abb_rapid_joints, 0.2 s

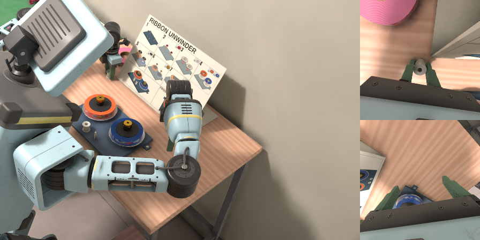R joints 120 50 -81 104 93 -99 96, 507 -261 967, 0 0 -100, -67 -74 0, 110. L joints 118 29 -96 68 -88 84 -153, 629 220 868, 0 0 -100, -20 -98 0, 28. Torso joints 385. Base. Camera -331 -908 2054, 58 43 -69, 70 -70 15
T_ROB_R: MoveAbsJ [119.6,50.0,-81.0,103.7,92.9,-99.5,96.3], vmax, fine, tool0;
T_ROB_R: g_MoveTo 110.0;
T_ROB_L: MoveAbsJ [117.9,29.3,-96.2,68.3,-88.2,83.8,-152.7], vmax, fine, tool0;
T_ROB_L: g_MoveTo 28.5;
Set_torso [384.7];
Set_base [0.0,0.0,0.0];

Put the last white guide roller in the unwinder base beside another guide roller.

T_ROB_L: g_MoveTo 0.5;
